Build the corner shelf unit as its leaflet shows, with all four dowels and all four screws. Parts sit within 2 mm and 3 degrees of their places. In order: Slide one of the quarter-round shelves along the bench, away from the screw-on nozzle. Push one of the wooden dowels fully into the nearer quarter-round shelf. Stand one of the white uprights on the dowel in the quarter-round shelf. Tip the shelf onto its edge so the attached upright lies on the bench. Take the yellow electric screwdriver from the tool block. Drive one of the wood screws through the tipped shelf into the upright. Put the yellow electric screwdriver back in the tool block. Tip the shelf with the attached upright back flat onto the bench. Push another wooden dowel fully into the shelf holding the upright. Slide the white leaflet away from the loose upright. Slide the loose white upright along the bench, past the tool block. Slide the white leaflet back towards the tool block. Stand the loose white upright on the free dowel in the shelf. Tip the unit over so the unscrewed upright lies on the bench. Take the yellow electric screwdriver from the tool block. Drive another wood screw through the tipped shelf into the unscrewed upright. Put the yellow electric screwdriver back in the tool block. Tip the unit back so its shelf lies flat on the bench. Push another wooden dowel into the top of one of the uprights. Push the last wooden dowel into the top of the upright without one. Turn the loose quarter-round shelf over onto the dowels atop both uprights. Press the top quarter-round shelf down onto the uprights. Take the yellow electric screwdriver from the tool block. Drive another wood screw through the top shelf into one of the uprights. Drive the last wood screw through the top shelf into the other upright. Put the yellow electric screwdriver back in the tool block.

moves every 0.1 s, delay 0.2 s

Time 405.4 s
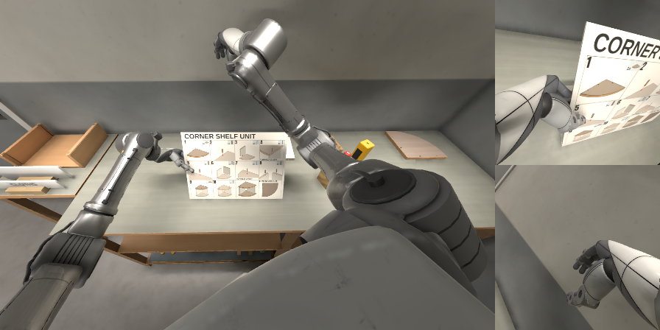C551 R480557410472580554453440565048t513518634i525583635m507582635r488583631e557601350 L437643362571561465500450413000t517460634i525446635m506445635r489446632e399606269 E468550

L470499498t501479492
L470499498t501479492r500506497
L471498498t501479492
L475498498t501479492
L483499498t501479492
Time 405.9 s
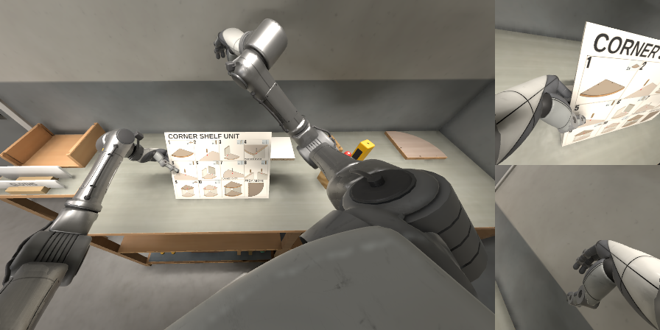C551 R480557410472580554453440565048t513518634i525583635m507582635r488583631e557601350 L422643362571561465500450413000t517460634i525445635m506445635r489446632e395603269 E468550

L492499498t501479492m500506497
L498498498t501479492
Lt501479492
Lt501479492
Lt500489497i499504499m500503499r500503499
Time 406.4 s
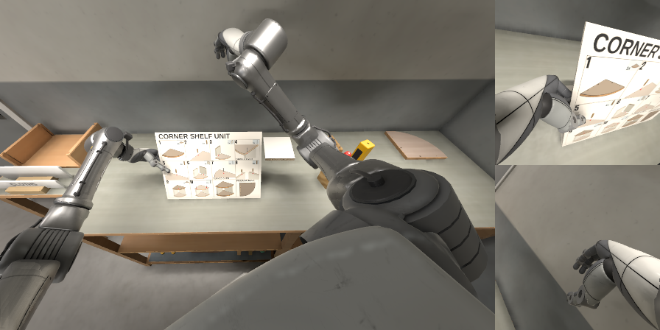C551 R480557410472580554453440565048t513518634i525583635m507582635r488583631e557601350 L415643362571561465500450413000t517460634i525445635m506445635r488446632e393600269 E468550

Lt500499500i500500501m499500500r500501500
Lt500501500i500499500m500499500r500499500
hold
Lt500500499i500499499m500499499r500499499
Lt500500499i500498500m500499500r500498500
Lt499504500i500494500m500495500r500495500
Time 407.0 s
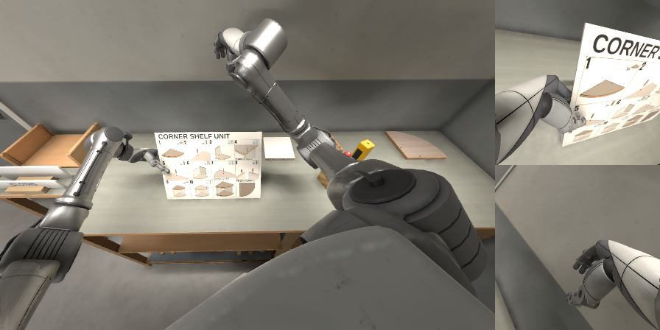C551 R480557410472580554453440565048t513518634i525583635m507582635r488583631e557601350 L415643362571561465500450413002t516462635i525444635m506444635r488445632e393600269 E468550

Lt499508500i500490500m500489500r500490500
Lt498510500i500487500m500486500r501489499
Lt498511500i500487501m500486500r501487499
Lt498511500i500487501m501488500r500489500
Lt498511500i500488500m501488500r500487500
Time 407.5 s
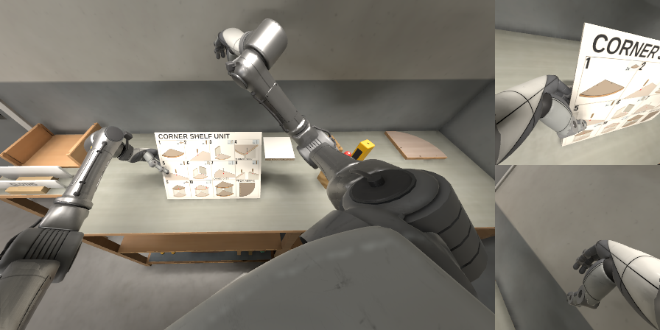C551 R480557410472580554453440565048t513518634i525583635m507582635r488583631e557601350 L415643362571561465500450413022t515470634i525432635m506432635r489434631e393600269 E468550

Lt498511500i500488500m500489500r500486500
Lt499507500m500492500
Lt500503500
hold
Lt500499500
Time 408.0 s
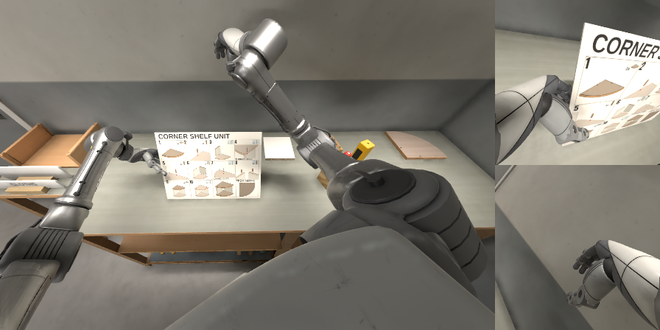C551 R480557410472580554453440565048t513518634i525583635m507582635r488583631e557601350 L415643362571561465500450413054t513485634i525415636m506415635r489415631e393600269 E468550

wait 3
L495494501
L488489505
L481482509
L476476510
L476468510
L480462508
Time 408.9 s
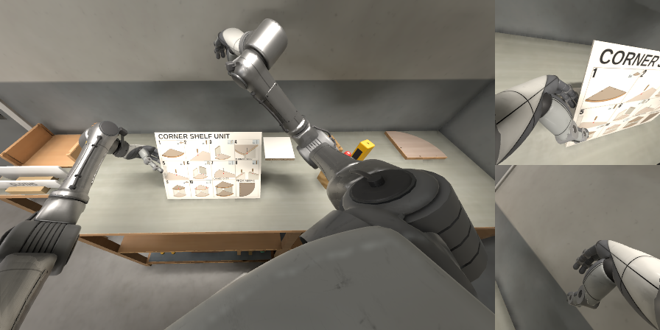C551 R480557410472580554453440565048t513518634i525583635m507582635r488583631e557601350 L409637365571561465500450413053t513484634i525414636m507414635r489414631e392591275 E468550

L489459504
L496458500
L500466498
L500477497
L500488497500500500500
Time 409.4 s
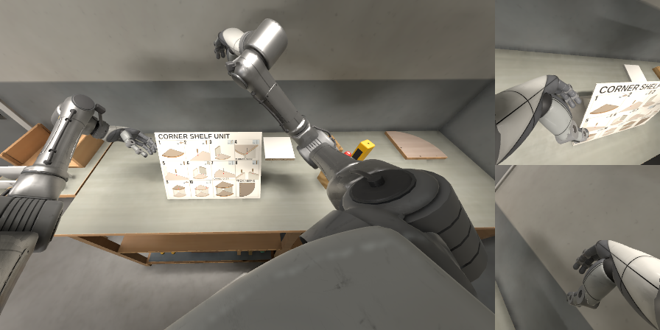C551 R480557410472580554453440565048t513518634i525583635m507582635r488583631e557601350 L402618369571561465500450413053t513484634i525414636m507414635r489414631e390580279 E468550

hold
hold
hold
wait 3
L501499497
hold
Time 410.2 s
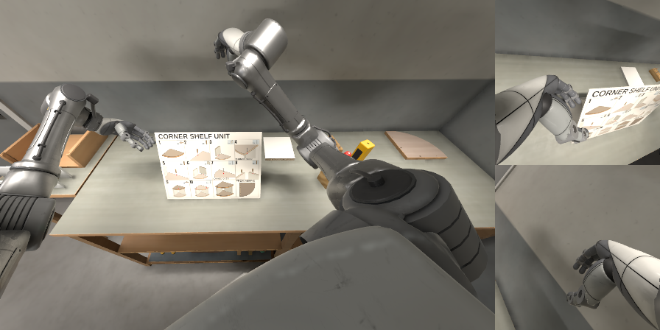C551 R480557410472580554453440565048t513518634i525583635m507582635r488583631e557601350 L402614369571561465500450413053t513484634i525414636m507414635r489414631e389579279 E468550

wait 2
Ri499501500
Rt499494502i498508502m499491496r500494498
Rt497483502i495519502m498473478r499476487
Rt496476500i494523500m499466457r500463466
Rt497479497i494520497m501477457r500469451
Rt498487497i495510497m501491471r502484458
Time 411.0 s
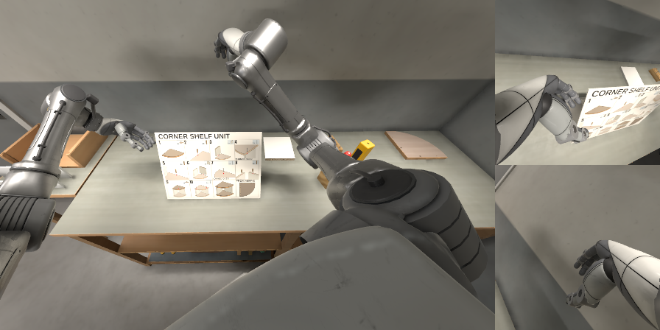C551 R480557410472580554453440565057t511507636i522598638m505563622r488567623e557601350 L402614368571561465500450413053t513484634i525414636m507414635r489414631e389579278 E468550

Rm501499487
Rm500499493r501499493
Ri500501500r500500495
R503502500500499499500m500500498
R508508503500497497500
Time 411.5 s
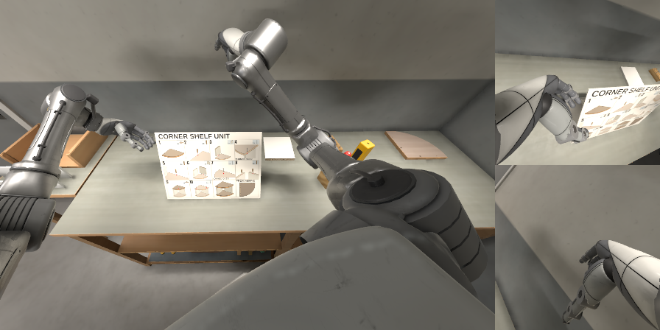C551 R480557410472580554453440565073t509490633i516611634m507547582r489543575e557601350 L402614368571561465500450413053t513484634i525414636m507414635r489414631e389579278 E468550

R516516508500495495500
R524525514500492493500 L501499498
R529531517500490491500
R531534518500489490500
R532535519500489490500
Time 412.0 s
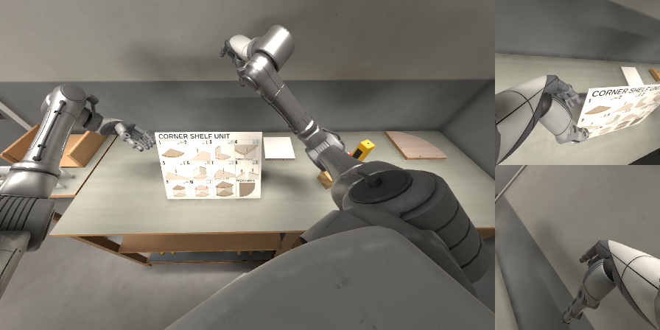C551 R486564414474582552444444561074t509489633i516612634m507547580r489543571e567602348 L402614368571561465500450413053t513484634i525414636m507414635r489414631e389579278 E468550

R532536519500489490500
R531535518500489490500
R531535518499489490500
R532535519499489490500
R532535519500489489500
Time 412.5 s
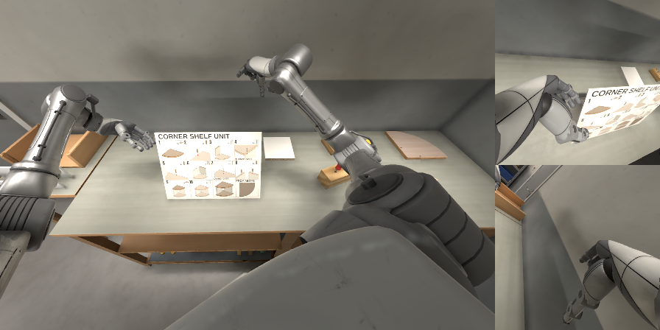C551 R503584424480586547423456547074t509489633i516612634m507547580r489543571e587599341 L402614368571561465500450413053t513484634i525414636m507414635r489414631e389579278 E468550

R531535518500488489500e511487500
R531535518500488490500
R531535518500489490500
R531535519500489489500
R531535519500489489500
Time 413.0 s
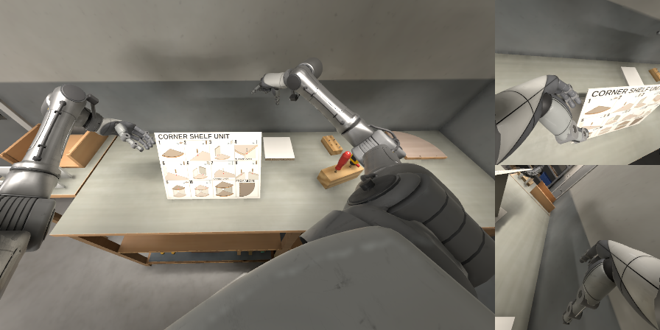C551 R520604435487589543408473529074t509489633i516612634m507547580r489543571e597592339 L402614368571561465500450413053t513484634i525414636m507414635r489414631e388579278 E468550

R530536517500489489500
R527539515500491490500
R522542512500492492500
R516546509500494494500
R510549505500497496500
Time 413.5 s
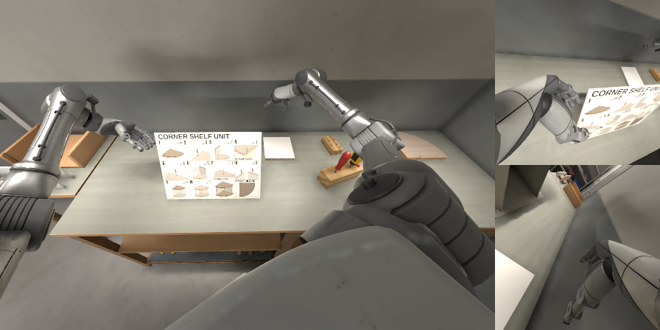C551 R537625446496591541401491510074t509489633i516612634m507547580r489543571e594588343 L402614368571561465500450413053t513484634i525414636m507414635r489414631e388580278 E468550

R504549501501499498500
R501547498
R500540498501500499500
R500530498500500499500
R499516498
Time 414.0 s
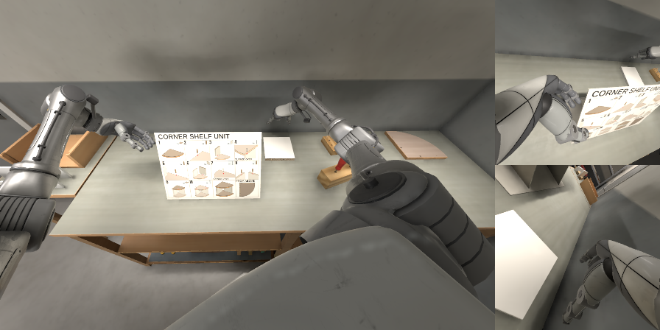C551 R542651449498591541400496504074t509489633i516612634m507547580r489543571e585595345 L402614368571561465500450413053t513484634i525414636m507414635r489414631e388580278 E468550

R499505498
hold
hold
hold
hold
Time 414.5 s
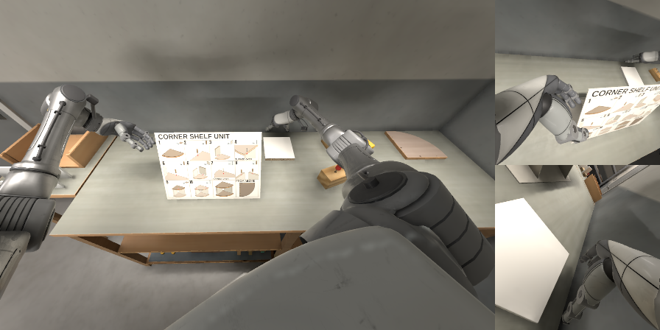C551 R542660449499591541400497504074t509489633i516612634m507547580r489543571e580597345 L402614368571561465500450413053t513484634i525414636m507414635r489414631e388580278 E468550

hold
R500497498
hold
R500497497
hold
R499498498
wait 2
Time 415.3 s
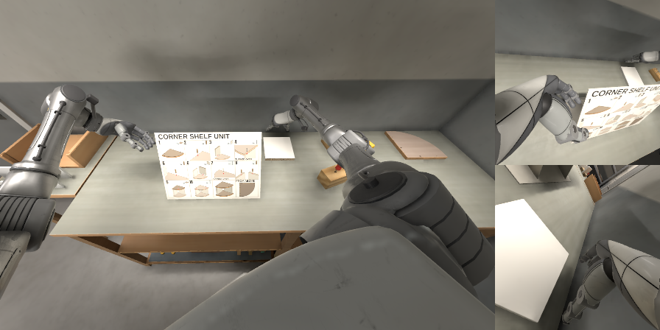C551 R542660449499591541400497504074t509489633i516612634m507547580r489543571e581597345 L402614368571561465500450413053t513484634i525414636m507414635r489414631e388580278 E468550

hold
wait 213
R500505498
R499512499
R498520499
R498523498501500500500
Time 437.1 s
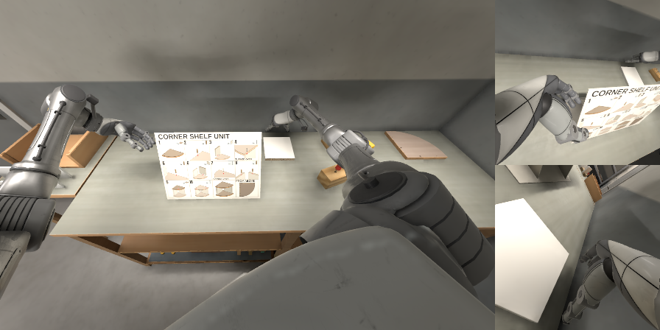C551 R542662449499591541400497504074t509489633i516612634m507547580r489543571e579598346 L402614368571561465500450413053t513484634i525414636m507414635r489414631e388580278 E468550

R499518494
R500509489
R501503483
R501499478
R500499472
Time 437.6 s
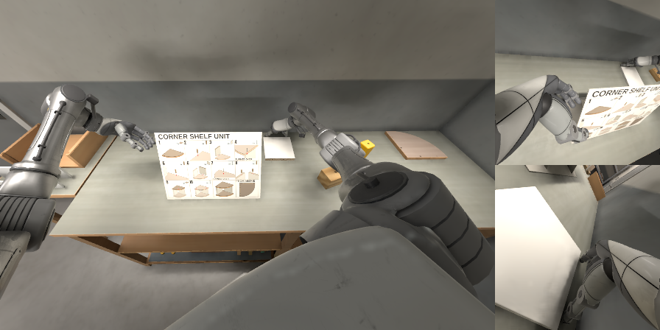C551 R542671446499591541400497503074t509489633i516612634m507547580r489543571e579602343 L402614368571561465500450413053t513484634i525414636m507414635r489414631e389580278 E468550

R500499466
R500499463
R500499462t500501500
R500499462i501500500
R500499462
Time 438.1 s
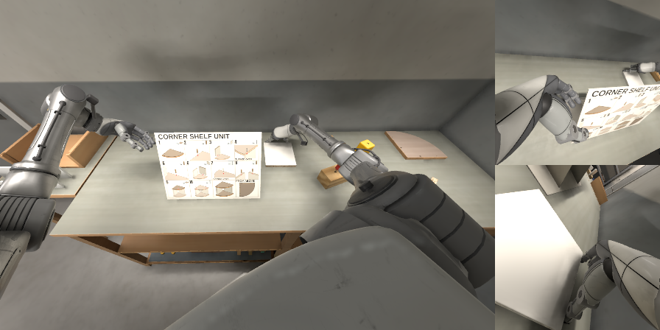C551 R542671433499591541400497504074t509489633i516612634m507547580r489543571e592607332 L402614368571561465500450413053t513484634i525414636m507414635r489414631e388579278 E468550

R500499463
R500500463
R500500463
R500500463
R500500463
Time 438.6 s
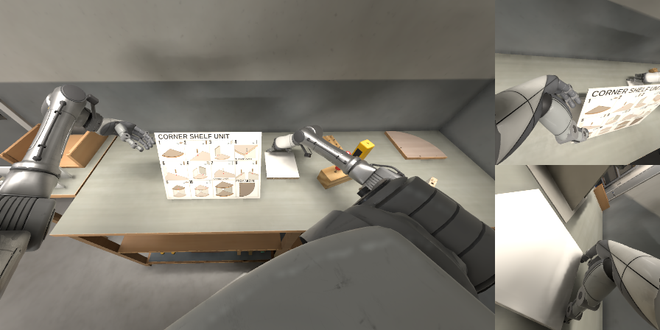C551 R542671414499591542400497504073t509490633i516612634m507547580r489543571e605610317 L402614368571561465500450413053t513484634i525414636m507414635r489414631e388579278 E468550

R500500463
R500500463
R500500463
R500500463t500502500i500499500
R500500463t501504500i501498500
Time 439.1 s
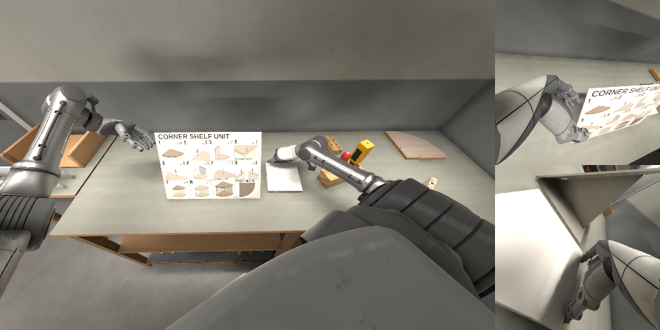C551 R542671395499591542400497504073t509490633i516612634m507547580r489543571e614611303 L402614368571561465500450413053t513484634i525414636m507414635r489414631e389579279 E468550

R501500463i501498500
R501500463i500497501
R500500464i500496501
R499500466i500495502
R500500473i501494502
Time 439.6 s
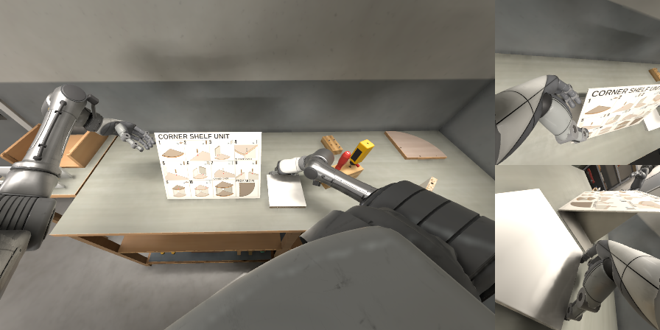C551 R543671374499591541400497504068t509494633i516610634m507547580r489543571e621612284 L402614369571561465500450413053t513484634i525414636m507414635r489414631e389579279 E468550

R500500481i501495502
R500500490i501495501
hold
Ri501498500
hold
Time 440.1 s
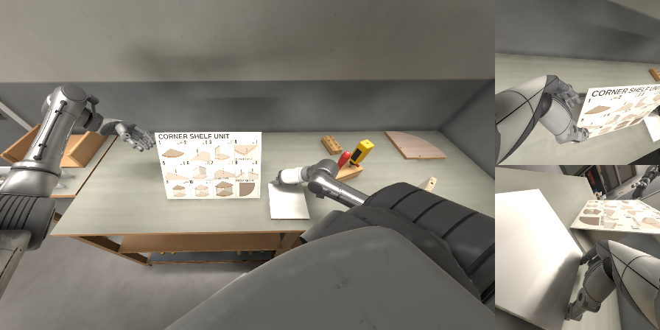C551 R543671364498591541400497504065t509494633i516604636m507547580r489543571e622612278 L402614369571561465500450413053t513484634i525414636m507414635r489414631e389579279 E468550

Rt499497500
Rt499496500
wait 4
Ri500499500
hold
hold
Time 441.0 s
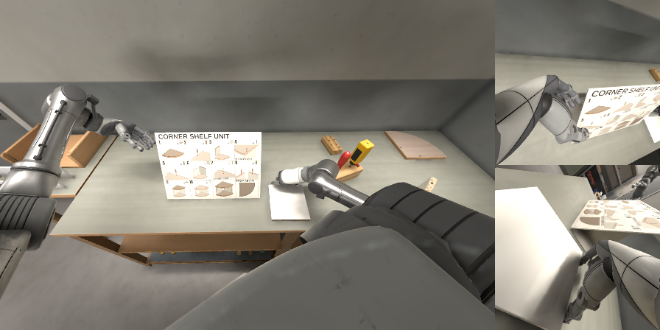C551 R543671364499591541400497504068t509490633i517602636m507547580r489543571e622612278 L402614369571561465500450413053t513484634i525414636m507414635r489414631e389579279 E468550

hold
Ri500499500
Ri500499501
hold
Ri500498500
Ri500499500
hold
Ri500501500
Ri500501500
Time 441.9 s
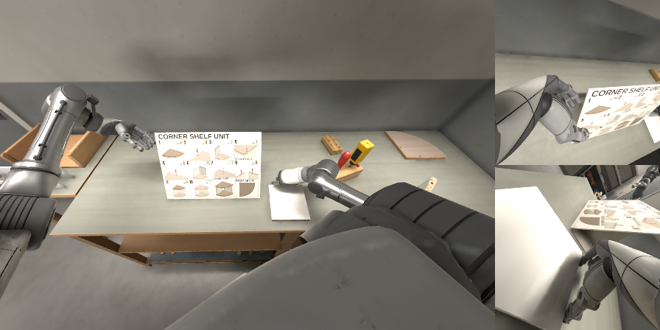C551 R543671364498591541400497504068t509490633i517601637m507547580r489543571e622612278 L402614369571561465500450413053t513484634i525414636m507414635r489414631e389579279 E468550

Ri500502499
hold
Ri500507498
Ri500509498
hold
Ri500504499
Ri500502500
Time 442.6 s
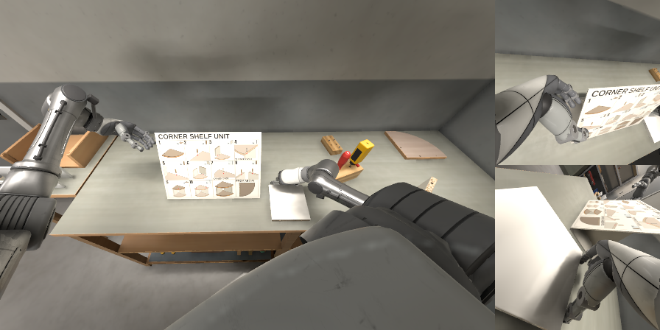C551 R543671364499591541400497504072t509490633i517610634m507547580r489543571e622612278 L402614369571561465500450413053t513484634i525414636m507414635r489414631e389579279 E468550

hold
hold
hold
R499499492
R499499485
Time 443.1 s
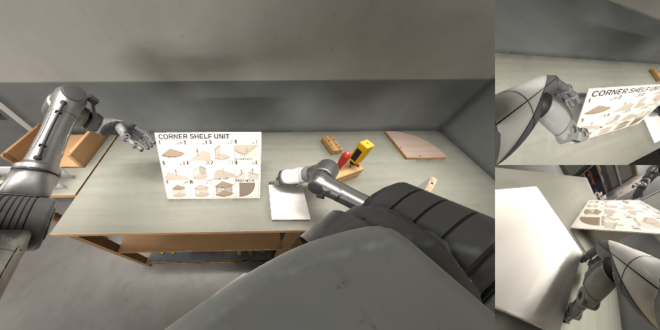C551 R543671364499591541400497504073t509490633i516612634m507547580r489543571e622612278 L402614369571561465500450413053t513484634i525414636m507414635r489414631e389579279 E468550

R500499477e499504480
R500499470
R500499467t500499500
R500500466
R500500467
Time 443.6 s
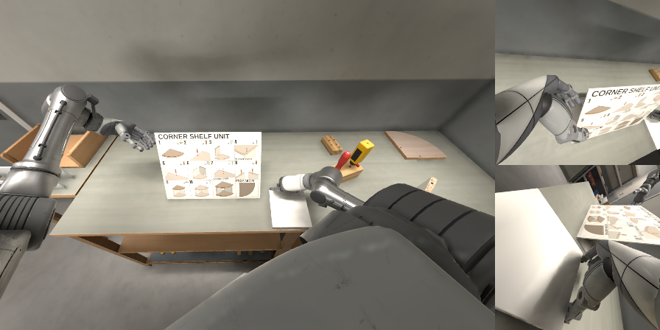C551 R543671354499591541400497504073t509490633i516612634m507547580r489543571e623613269 L402614369571561465500450413053t513484634i525414636m507414635r489414631e389579279 E468550

R500500469
R500500475
R499499483t500501500
R500495497
R500489510
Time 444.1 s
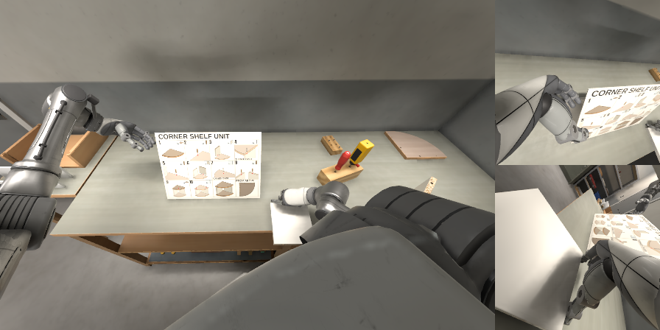C551 R543671339499591541400497504074t509489633i516612634m507547580r489543571e623611255 L402614369571561465500450413053t513484634i525414636m507414635r489414631e389579280 E468550

R499478522e504498525
R500468528e506495533
R500461532
R500459533
R499460532
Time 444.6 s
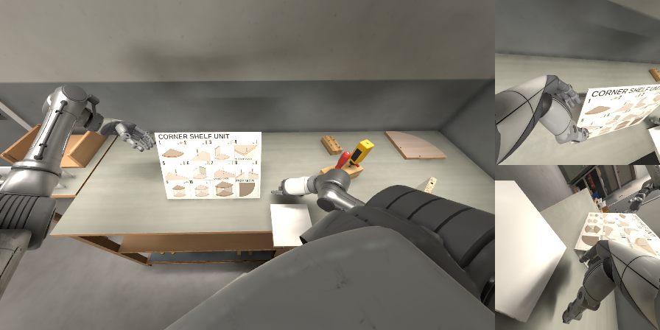C551 R543661348499591541400497504073t509490633i517612634m507547580r489543571e625609262 L402614369571561465500450413053t513484634i525414636m507414635r489414631e389579279 E468550

R499463529
R500470523e503488529
R500479515
R500489507
hold
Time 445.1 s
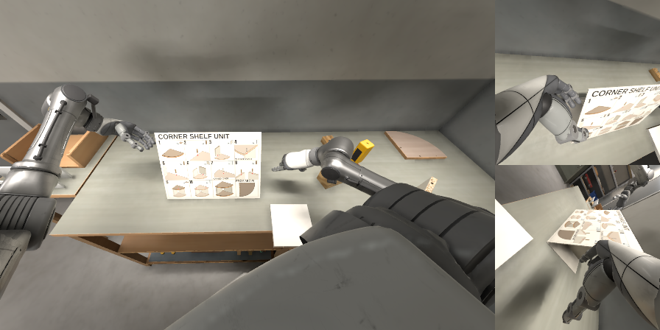C551 R543643364499591541400497504073t509490633i517612634m507547580r489543571e630601281 L402614369571561465500450413053t513484634i525414636m507414635r489414631e389579279 E468550

hold
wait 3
R500500499
hold
R500500498
hold
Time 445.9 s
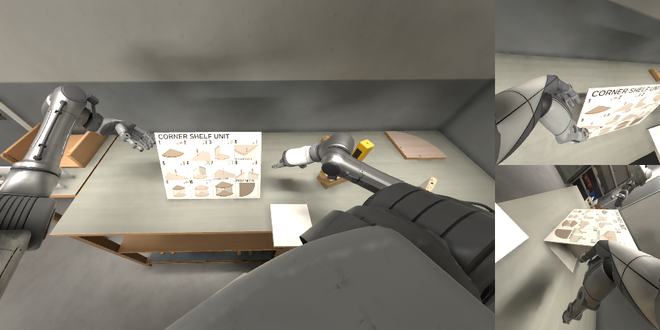C551 R543642365499591541400497504073t509490633i517612634m507547580r489543571e630600284 L402614369571561465500450413053t513484634i525414636m507414635r489414631e389579279 E468550

hold
R499494505501502501500
R498488513502505502500
R498480522504508503500
R497474530506511504500
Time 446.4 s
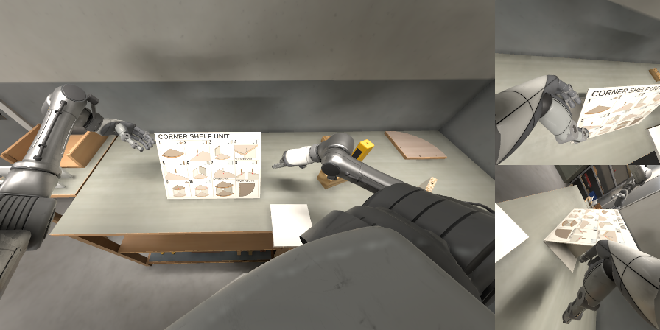C551 R543641366498591542400496505073t509490633i517612634m507547580r489543571e629600284 L402614369571561465500450413053t513484634i525414636m507414635r489414631e389579279 E468550

R497471534507513505500
R497469536507514505500
R497466536507514506500e477521520
R497465534507514507500
R498464532507514508500
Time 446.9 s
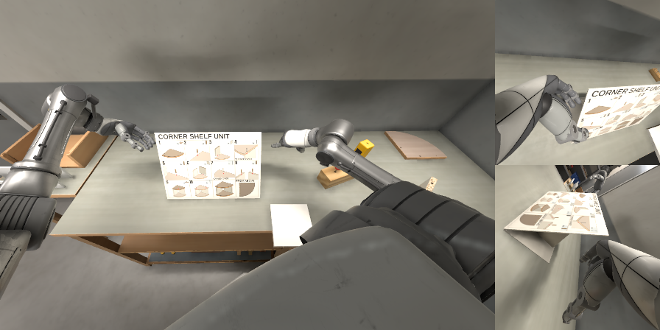C551 R541626385501586551404486526073t509490633i517612634m507547580r489543571e620609293 L402614369571561465500450413053t513484634i525414636m507414635r489414631e389579279 E468550

R498464531507514509500
R498464529507514509500
R499464527506514509500
R500463525506513510500
R500464523506513511500
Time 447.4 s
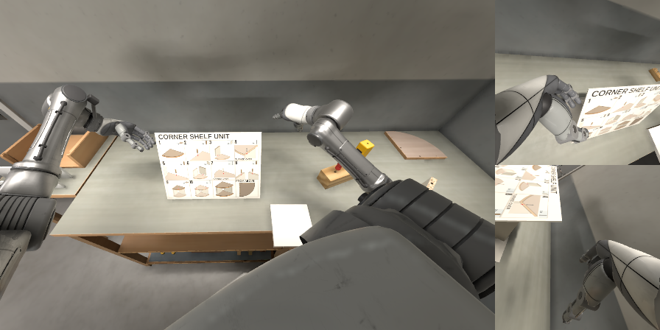C551 R540610401502581559416469545073t509490633i517612634m507547580r489543571e611615302 L402614369571561465500450413053t513484634i525414636m507414635r489414631e389579279 E468550

R501464521506513511500
R501464519505513511500e468510523
R501464517505512512500e467508524
R500466516505511511500
R501473512504509509500
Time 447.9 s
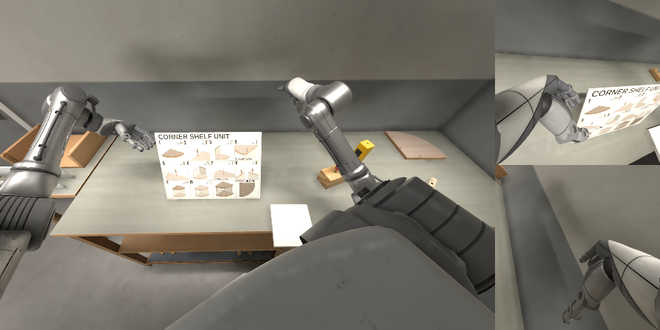C551 R541591414501576565437450559073t509490633i517612634m507547580r489543571e596620313 L402614369571561465500450413053t513484634i525414636m507414635r489414631e389579279 E468550

R501480508503507506500
R500489503502504503500
R499495500501501501500
hold
hold
